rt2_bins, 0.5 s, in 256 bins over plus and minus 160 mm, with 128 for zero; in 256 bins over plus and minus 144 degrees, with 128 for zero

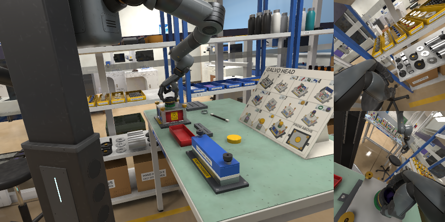R 465 -186 128, 0 -1 -100, -28 96 -1, 46, tips 16 15 124, 26 77 125, 6 77 124, -13 40 60. L 301 375 88, 0 -1 -100, -71 -70 1, 12, tips 16 -32 123, 25 -61 124, 6 -61 125, -13 -40 67. Base. Camera -589 -522 377, 91 31 -28, 30 -95 -8

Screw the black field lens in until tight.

0 129 128 128 128 128 88 172 127 130 128 128 127 128 128 128 128 128 129 127 128 128 128 128 128 128 222 128 128 128 128 128 128 128 128 128 128 128 128 128 128 128
